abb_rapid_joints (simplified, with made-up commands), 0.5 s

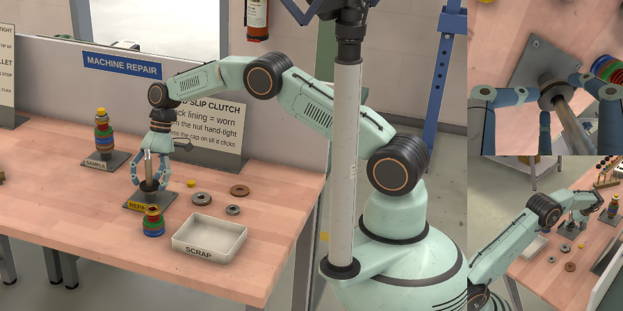R joints -27 58 56 22 67 -110, 528 383 53, -23 32 -92, -56 73 39, 55, tips 0 -16 132, 39 22 147, -39 22 147. Torso joints 308. Base. Camera -838 962 1000, 73 -46 -50, -52 -85 1
MoveAbsJ [-27.0,57.6,56.1,22.1,66.8,-109.9], v10, fine, tool0;
g_MoveTo 54.6;
Set_thumb [0.0,-16.3,132.2];
Set_index [38.8,22.4,146.6];
Set_middle [-38.9,22.1,146.8];
Set_torso [307.6];
Set_base [0.0,0.0,0.0];

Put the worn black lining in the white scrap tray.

MoveAbsJ [-27.2,57.5,56.4,22.1,66.4,-109.8], v10, fine, tool0;
g_MoveTo 33.7;
Set_thumb [0.0,-15.6,132.5];
Set_index [31.8,18.4,147.6];
Set_middle [-31.9,18.1,147.8];
